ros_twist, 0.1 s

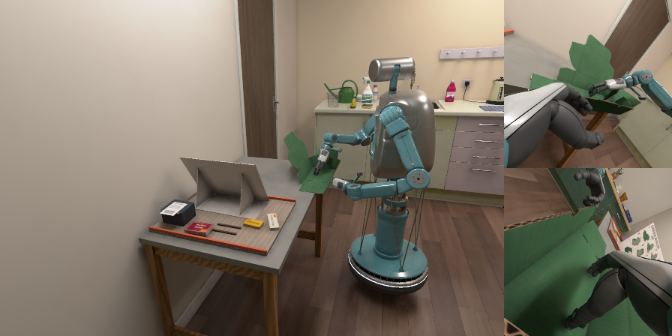R 454 -22 16, 31 1 -95, 6 100 3, 90, tips 13 -7 124, 20 98 126, 4 99 125. L 281 173 51, -12 -96 -26, -99 13 -2, 46, tips 15 -16 124, 21 -77 125, 4 -78 126. Base. Camera 131 1803 771, 37 -85 -37, -93 -37 -6

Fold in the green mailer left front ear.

right_twist: {linear: {x: 0.000, y: 0.000, z: 0.000}, angular: {x: 0.00, y: 0.00, z: 0.00}}
right_gripper: {position: 0.090}
right_thumb: {thumb_x: 0.000, thumb_y: 0.000, thumb_z: 0.000}
right_index: {index_x: 0.005, index_y: 0.009, index_z: -0.009}
right_middle: {middle_x: 0.000, middle_y: 0.000, middle_z: 0.000}
left_twist: {linear: {x: 0.155, y: -0.043, z: 0.004}, angular: {x: 0.00, y: 0.00, z: 0.00}}
left_gripper: {position: 0.046}
left_thumb: {thumb_x: 0.000, thumb_y: 0.000, thumb_z: 0.000}
left_index: {index_x: 0.000, index_y: 0.000, index_z: 0.000}
left_middle: {middle_x: 0.000, middle_y: 0.000, middle_z: 0.000}
cmd_vel: {linear: {x: 0.000, y: 0.000}, angular: {z: 0.00}}
